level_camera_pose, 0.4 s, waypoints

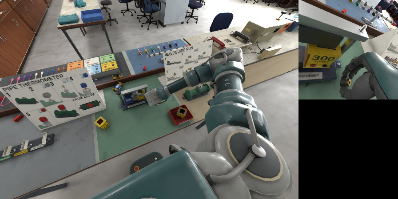R 19 610 386, -3 100 1, 20 -1 98, 23, tips 15 26 124, 24 63 125, 6 64 125, -10 40 60, -21 40 55. Base. Head -24 57. Camera 652, 0 84 54, 100 0 0
R505653346497600501520499598023t500500500i500500500m500500500r500500500l500500500 B500500500 E500500

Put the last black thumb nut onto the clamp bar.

R505649338499600501550500587008t501513497i499494498m500493498r500501497l500500498
